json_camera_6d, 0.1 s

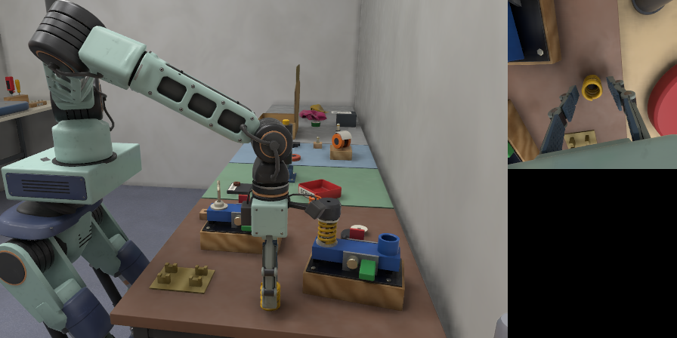R 30 219 779, 1 96 29, -8 29 -95, 60. Base. Camera 483, -1 -96 -29
{"arm": {"position": [0.030, 0.219, 0.779], "rotation": [0.997, 0.013, -0.077, -0.078, 0.294, -0.953], "gripper": 0.060}, "base": [0.000, 0.000, 0.000]}

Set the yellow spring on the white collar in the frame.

{"arm": {"position": [0.030, 0.219, 0.779], "rotation": [0.997, 0.012, -0.078, -0.078, 0.294, -0.953], "gripper": 0.032}, "base": [0.000, 0.000, 0.000]}
